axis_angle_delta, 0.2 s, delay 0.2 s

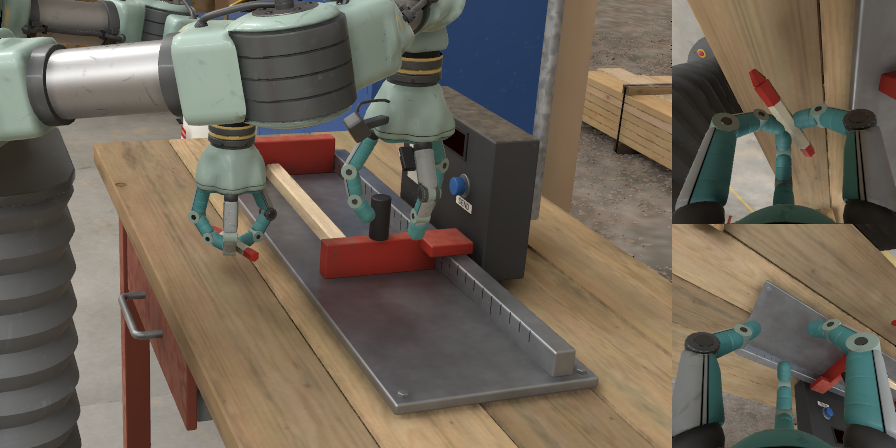R 539 -219 200, 0 0 -100, -1 100 0, 60, tips 0 -38 147, 33 19 146, -33 19 146. L 419 65 53, 0 0 -100, 96 28 0, 6, tips 0 19 132, 5 -4 131, -6 -4 131. Camera 74 -1267 619, 32 88 -35, 94 -33 5

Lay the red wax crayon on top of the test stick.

right position: 0.0 0.0 0.0; gripper: 6.0; thumb: 0.0 0.0 0.0; index: 0.1 0.0 0.0; middle: 0.0 0.0 0.0
left position: 8.5 9.4 1.0; rotation: 0.02 -0.02 -1.00 9.9; gripper: 0.4; thumb: 0.0 -1.8 -1.2; index: -1.8 1.2 -1.8; middle: 1.8 1.1 -1.8
